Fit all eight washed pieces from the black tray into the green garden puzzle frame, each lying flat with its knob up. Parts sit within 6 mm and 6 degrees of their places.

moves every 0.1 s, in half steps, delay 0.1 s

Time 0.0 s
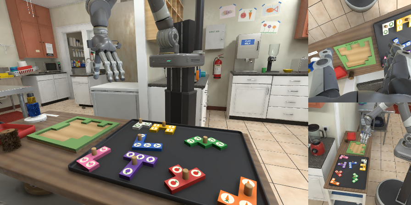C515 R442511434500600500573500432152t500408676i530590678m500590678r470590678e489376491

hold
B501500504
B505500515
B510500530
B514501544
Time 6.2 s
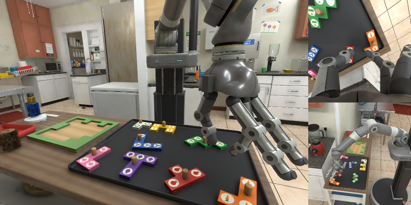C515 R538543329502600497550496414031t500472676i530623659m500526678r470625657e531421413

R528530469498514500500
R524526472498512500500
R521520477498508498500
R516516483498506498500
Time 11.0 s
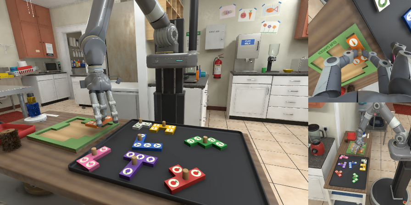C515 R441552410503600496551495414008t500483675i530595676m500515678r470594676e467395449

R502512502
hold
hold
hold
hold
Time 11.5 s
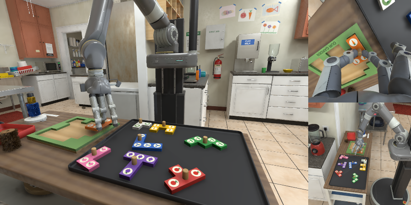C515 R441554410503600496551495414008t500483675i530595676m500515678r470594676e467396448

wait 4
R500500500498498502500
R500500500495496503500
R502502500495498503500
R500506500
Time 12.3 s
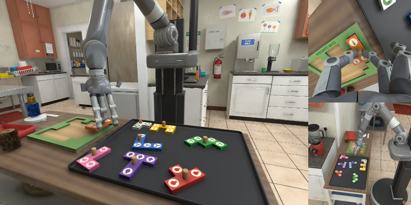C515 R441554410501600493552494415008t500483675i530595676m500515678r470594676e467396449

R500508500
R500508500
R500510502
R500512502
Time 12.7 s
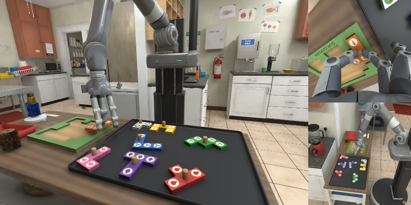C515 R441556410501600493552494415008t500483675i530595676m500515678r470594676e466397448

R502512500
R502508500
hold
R500500502
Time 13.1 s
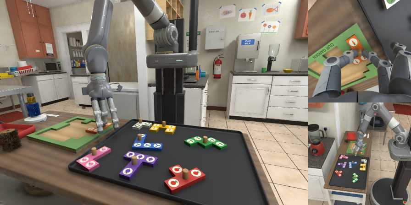C515 R441558410501600493552494415008t500483675i530595676m500515678r470594676e465399447

hold
R500500500
Rt500513494m500478490
R500502500t500505498m500492497
Rt500499500m500501500
Rt500498500m500502500
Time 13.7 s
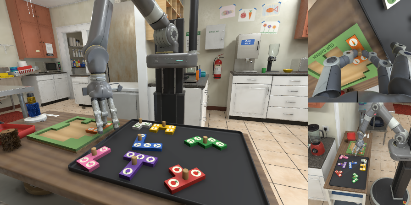C515 R441558410501600493552494415011t500482675i530595676m500517678r470594676e465399447

R500500500t500497500m500503500
R500492500t500496500m500503500
R502482498t500490500i500514493m500510500r500514493
R513464496t500492500i500520489m500508500r500520489
R526452491502502500500i500520488r500522486
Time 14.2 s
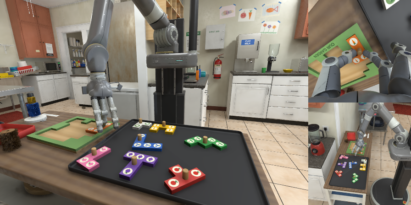C515 R441555410501600493552494415024t500476675i530602673m500523678r470601673e467395449

R550458481502506500500i500514489r500516489
R575476471500508500500i500510492r500511491
R598490464500510498500i500507494r500507494
R612498458502512498500i500505496
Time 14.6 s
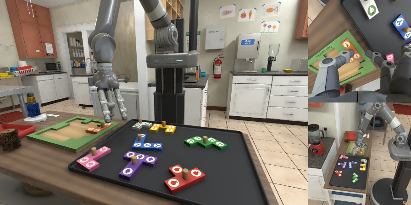C515 R455548405500600493548494412031t500472675i530621660m500526678r470622660e480390446

R619500453502512500500r500505496
R623500454500512498500
R622500456500514498500
R620500456500514498500r500501499
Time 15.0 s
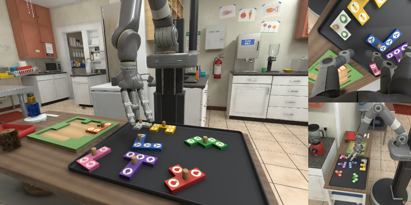C515 R481547395501600494539494408031t500472675i530625657m500526678r470624658e499389438

R621500454500512500500
R623500454500512500500
R620500456500512498500e595512483
R618500455500512498500e592516489
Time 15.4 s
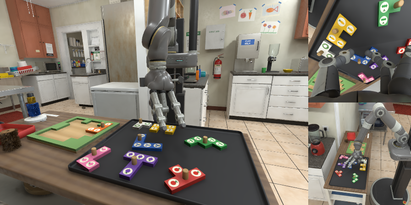C515 R509548385500600495529495404031t500472675i530625657m500526678r470624657e520391433

R616500457500512498500e585518492
R609502460500512498500e576520494
R588510468500508500500
R564520475500506500500
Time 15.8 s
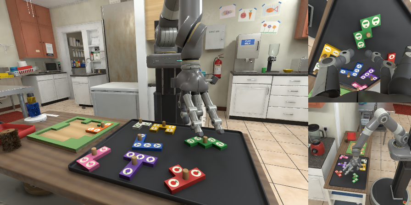C515 R534548376501600496520495402031t500472675i530625657m500526678r470624657e538396431

R536522484
R516518493498502498500
R506510499
hold
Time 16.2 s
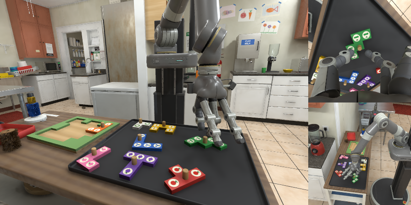C515 R541552373501600495517495402031t500472675i530625657m500526678r470624657e541400429

hold
hold
R498510500t500504500m500495500
R498520500
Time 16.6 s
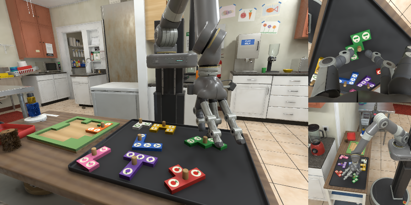C515 R541553373501600495517495402030t500472675i530625657m500526678r470624657e541400428

R500524500m500495500
R500524498t500504500m500495500
R500518500t500504500m500495500
R500508500m500495500
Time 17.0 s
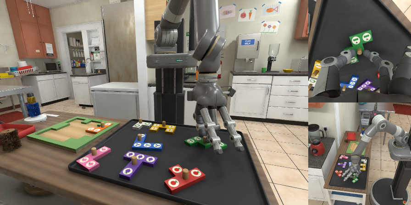C515 R541558373501600495517495402019t500477675i530625657m500519678r470624657e541404426

R500502500t500504501m500495500
Rt500504501m500495500
Rt500504500m500495500
R500498502t500503499m500495498
R500492502t500510496i500496504m500484493r500496503
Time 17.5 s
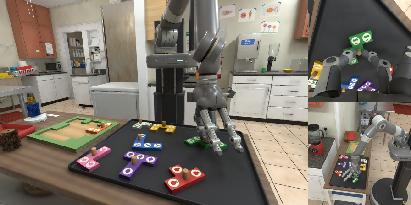C515 R541559373501600495517495402012t500480676i530625657m500515679r470624657e541404426

R496482501t500516493i500493506m500474487r500493506
R484460501500498500500t500518491i500493506m500472485r500493506
R465442503500494500500t500519492i500492506m500472486r500492506
R437446510500490500500i500492506r500492506
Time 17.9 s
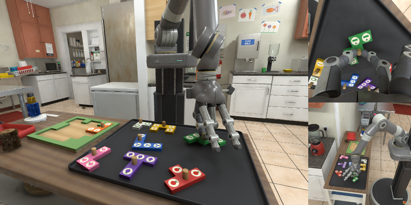C515 R538552373501600495519495402008t500482675i530618663m500513678r470618663e538398430

R410462515502486500500i500492506r500492506
R387480515502482500500i500492505r500492505
R373494517500482500500i500492505r500492505
R368500520500482500500
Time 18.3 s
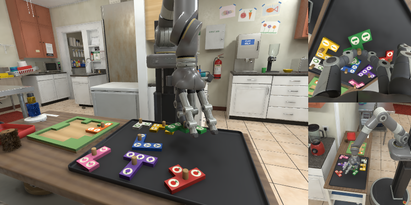C515 R517545377501600495530495405008t500482675i530608670m500513678r470608670e520392432

R368498520500480500500i500493504r500493504
R370500520500480500500
R370500520500480500500
R368500520502482500500i500497501r500497501e418508513
